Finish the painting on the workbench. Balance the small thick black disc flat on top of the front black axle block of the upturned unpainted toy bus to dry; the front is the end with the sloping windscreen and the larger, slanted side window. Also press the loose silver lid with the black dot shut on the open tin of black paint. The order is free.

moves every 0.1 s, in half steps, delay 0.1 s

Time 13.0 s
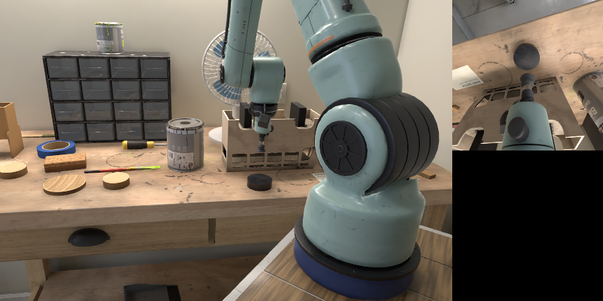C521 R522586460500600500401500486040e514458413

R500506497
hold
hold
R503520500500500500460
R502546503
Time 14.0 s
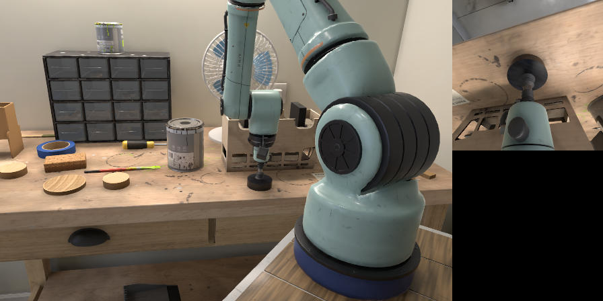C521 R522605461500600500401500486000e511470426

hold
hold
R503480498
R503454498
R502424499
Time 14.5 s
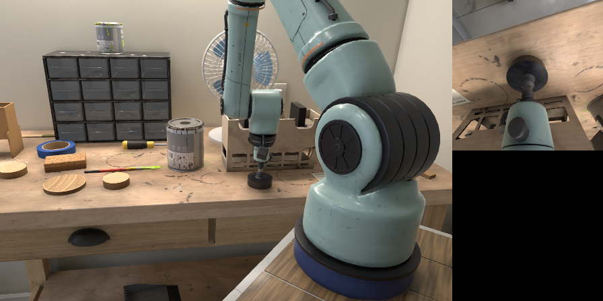C521 R523600461500600500401500486000e512466423

R499402498
R503390500
R505388504
R511390512
R517392522
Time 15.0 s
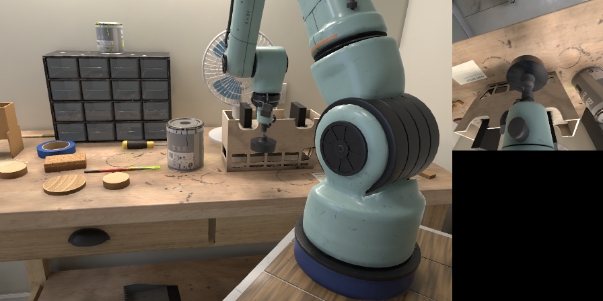C521 R524572463500600500401500486000e519450403

R528400537
R538410549
R548426564
R556440573
R562460581
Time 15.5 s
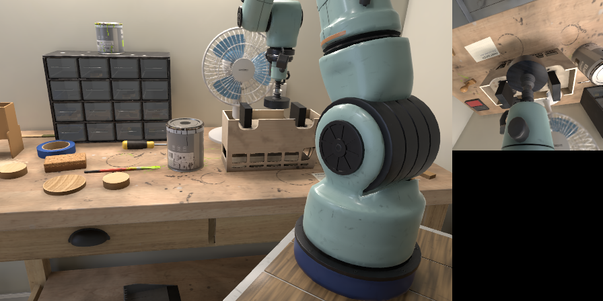C521 R535549478500600500401500486000e527447401

R564474584
R563486583
R559494578
R546498560
R531498541
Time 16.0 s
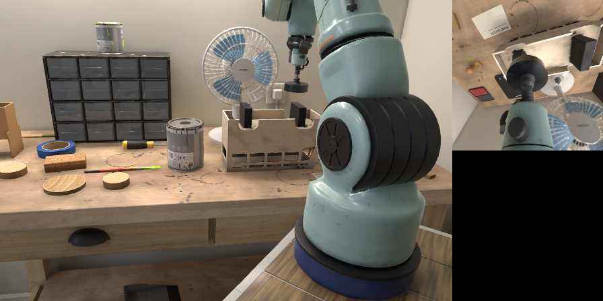C521 R550546499500600499401500486000e531456417

R517498519
R506498505
hold
hold
hold
R501522502
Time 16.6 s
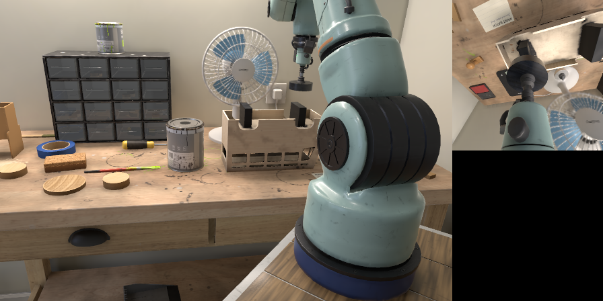C521 R552546502500600500401500486000e532458419

R502544506
R501550504
R501544502
R500532500
R499520498
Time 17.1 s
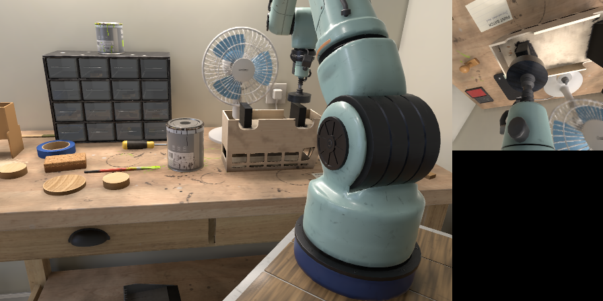C521 R553557504500600500401500486000e531462425

hold
R500504497
hold
hold
R500504497500500500530
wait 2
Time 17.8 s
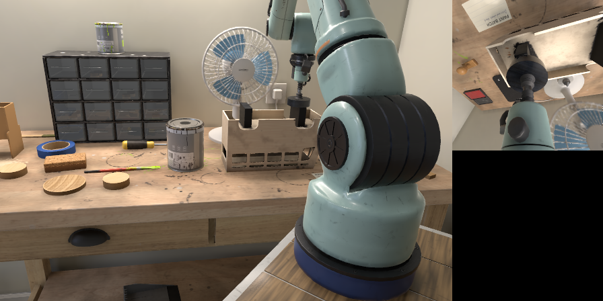C521 R553558504500600500401500486000e531462425

hold
hold
hold
R500492497
R500480497
R504458495
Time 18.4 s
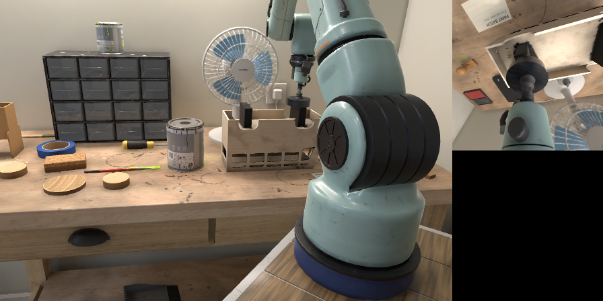C521 R553558504500600500401500486040e531462424

R507434492
R513416488
R521406481
R524414479
R521436481
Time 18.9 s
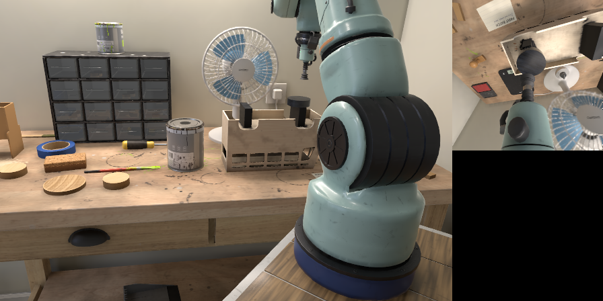C521 R556538501500600500401500486040e534454415

R515462486
R507482492
R502494496
hold
hold
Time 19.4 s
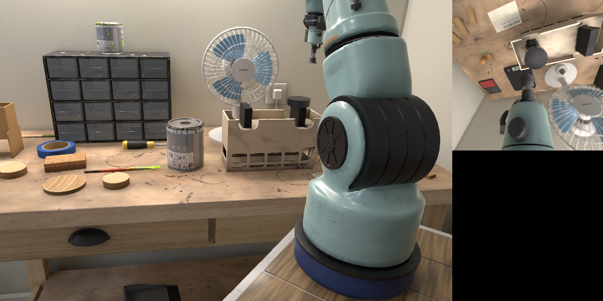C521 R559531499500600500401500486040e535453413

hold
hold
hold
hold
hold
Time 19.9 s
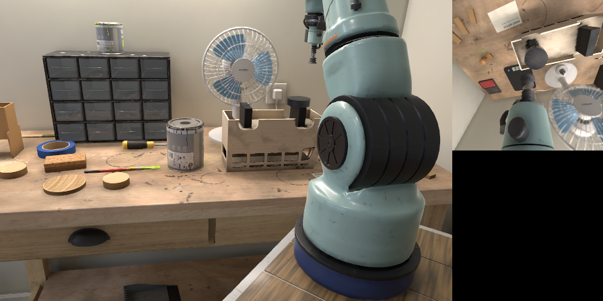C521 R559531499500600500401500486040e535453413

hold
hold
hold
hold
hold
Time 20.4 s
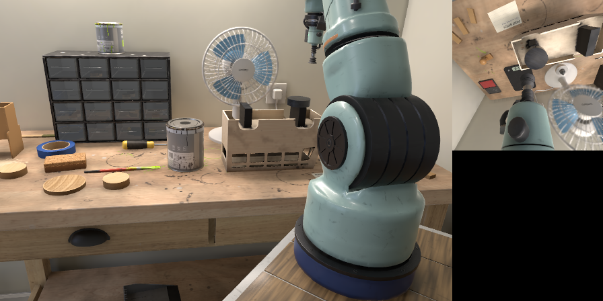C521 R559531499500600500401500486040e535453413

done
